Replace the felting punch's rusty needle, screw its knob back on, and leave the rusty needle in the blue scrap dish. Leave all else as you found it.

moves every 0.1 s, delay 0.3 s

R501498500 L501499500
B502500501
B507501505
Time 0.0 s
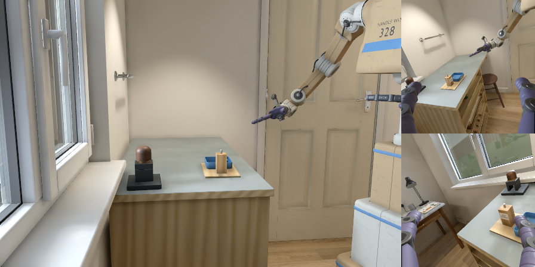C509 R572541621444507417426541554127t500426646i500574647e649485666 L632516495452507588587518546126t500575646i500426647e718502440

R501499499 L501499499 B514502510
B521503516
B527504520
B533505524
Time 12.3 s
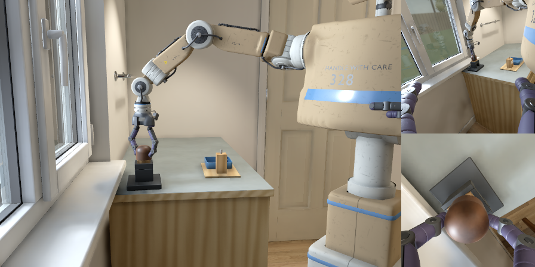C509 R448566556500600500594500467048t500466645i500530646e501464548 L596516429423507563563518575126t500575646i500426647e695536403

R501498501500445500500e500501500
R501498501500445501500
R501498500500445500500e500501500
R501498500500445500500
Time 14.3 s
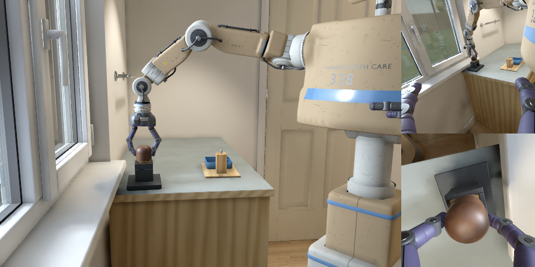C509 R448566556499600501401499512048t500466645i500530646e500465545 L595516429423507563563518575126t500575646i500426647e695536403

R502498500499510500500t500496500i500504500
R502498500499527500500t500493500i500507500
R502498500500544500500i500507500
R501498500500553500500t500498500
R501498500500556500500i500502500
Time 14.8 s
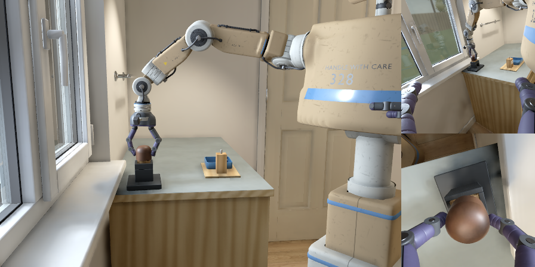C509 R448566556500600500402500522055t500463646i500534646e500465546 L596516429423507563563518575126t500575646i500426647e695536403

R501498500500554500500
R502498500500555500500
R502498500500555500500
R502498500501556500500
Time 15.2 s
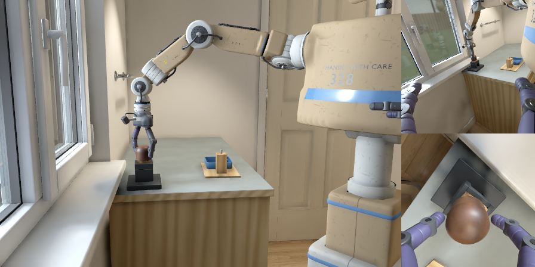C509 R448566556500600500445500583064t500459646i500540646e501464550 L596516429423507563563518575126t500575646i500426647e695536403

R501498500501555500500
R501498500500555501500
R501498500500555501500
R502498500500555500500
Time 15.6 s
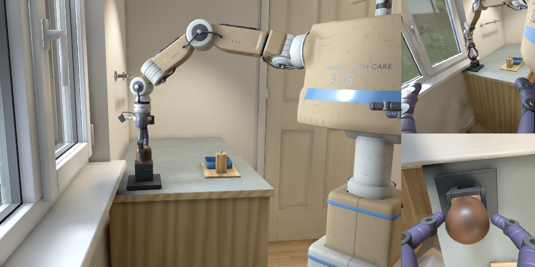C509 R448566556500600500521500598064t500460646i500540646e501465553 L596516429423507563563518575126t500575646i500426647e695536403

R502498500500554500500
R502498500500556500500
R502498500500555500500
R502498500500554500500
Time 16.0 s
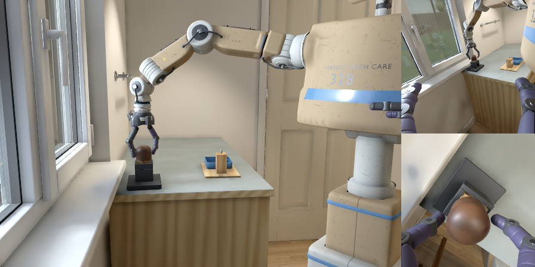C509 R448566556500600500585500553064t500460646i500540646e501466556 L596516429423507563563518575126t500575646i500426647e695536403

R501498500500554500500
R502499500500554500500
R502498500500554500500
R502498500500555500500
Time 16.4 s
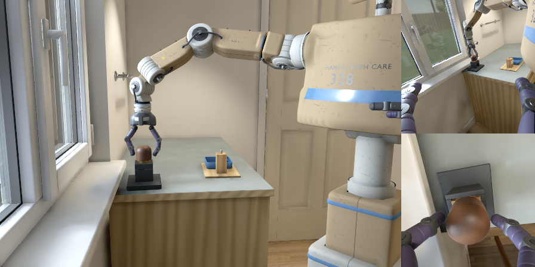C509 R448566556500600500597500476064t500460646i500540646e501469558 L596516429423507563563518575126t500575646i500426647e695536403

R501498500500556500500
R501498500500554500500
R501498500500555500500
R502498500500555500500
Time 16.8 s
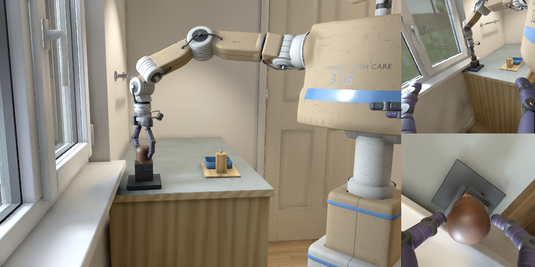C509 R448566556500600500551500414064t500460646i500540646e501470558 L596516429423507563563518575126t500575646i500426647e695536403

R502498500500556500500
R502498500500554501500
R501498500500555501500
R502498500499555500500
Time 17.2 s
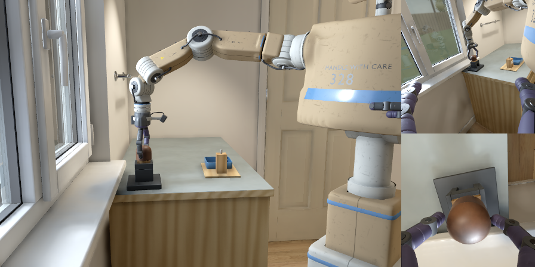C509 R448566556500600500474500404064t500460646i500540646e501470557 L595516429423507563563518575126t500575646i500426647e695536403

R502497500499556500500
R501498500500555500500
R501498500500555500500
R502498500500551500500
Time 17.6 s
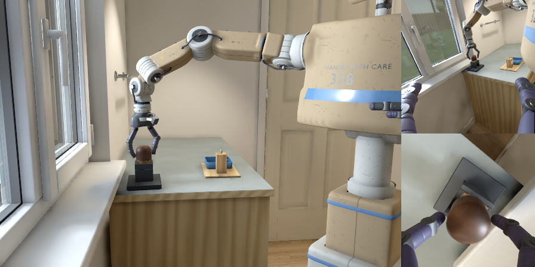C509 R448566556500600500413500451064t500460646i500540646e501470558 L596516429423507563563518575126t500575646i500426647e695536403

R502498500500534501500
R502498500500512501500
R502498500500502500500
hold
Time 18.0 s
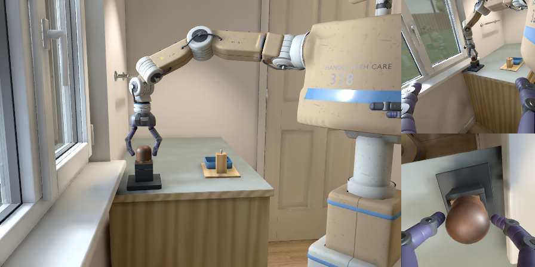C509 R448566556500600500403500524064t500460646i500540646e501470558 L595516429423507563563518575126t500575646i500426647e695536403

hold
Rt500506500i500494500
Rt500502500i500498500
R501498500500499500500t500507500i500489499
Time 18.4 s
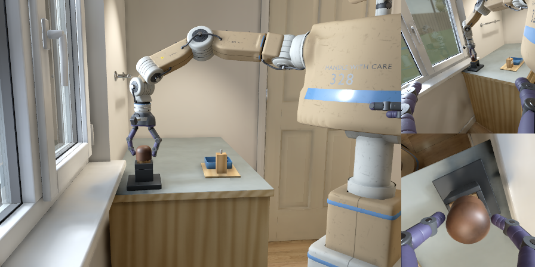C509 R448566556500600500404500529064t500460646i500540646e501470558 L595516429423507563563518575126t500575646i500426647e695536403

Rt500504500i500496500
R502498500500497500500t500505500i500495500
R502498500500492501500t500505499i500493499
R502498500500475501500t500513497i500479495
